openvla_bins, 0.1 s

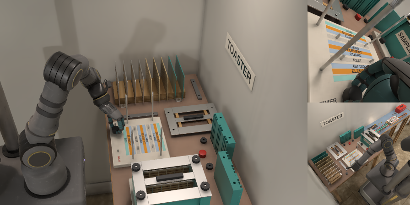R -144 96 1369, -3 77 64, 76 43 -48, 25, tips 13 20 105, 18 57 105, 3 57 106. Base. Camera 1009, 0 -76 -65

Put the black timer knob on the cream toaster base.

127 125 125 130 129 127 102 128 125 128 128 131 128 128 132 128 128 128 128
